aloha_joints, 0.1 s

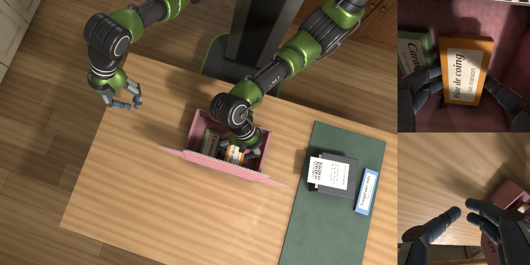R joints 14 5 117 -5 -89 -136, 529 -288 155, 15 36 -92, -62 76 20, 6, tips 0 -12 146, 12 11 146, -12 11 147. L joints -30 15 86 -41 -106 -64, 553 42 48, 26 -4 -96, 1 100 -4, 53, tips 0 35 145, 12 -36 147, -12 -35 147. Torso joints 731. Base. Camera 693 -31 933, -18 -6 -98, -31 95 0
[-0.528, 0.260, 1.499, -0.717, -1.846, -1.120, 0.42, 0.000, 0.035, 0.145, 0.012, -0.036, 0.147, -0.012, -0.035, 0.147, 0.248, 0.090, 2.051, -0.081, -1.554, -2.366, 0.05, 0.000, -0.012, 0.146, 0.012, 0.011, 0.146, -0.012, 0.011, 0.147, 0.731, 0.000, 0.000, 0.000]

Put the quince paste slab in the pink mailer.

[-0.527, 0.254, 1.437, -0.704, -1.791, -1.075, 0.30, 0.000, 0.028, 0.144, 0.012, -0.033, 0.147, -0.012, -0.027, 0.146, 0.248, 0.090, 2.051, -0.080, -1.554, -2.366, 0.05, 0.000, -0.013, 0.146, 0.012, 0.011, 0.146, -0.012, 0.011, 0.146, 0.731, 0.000, 0.000, 0.000]
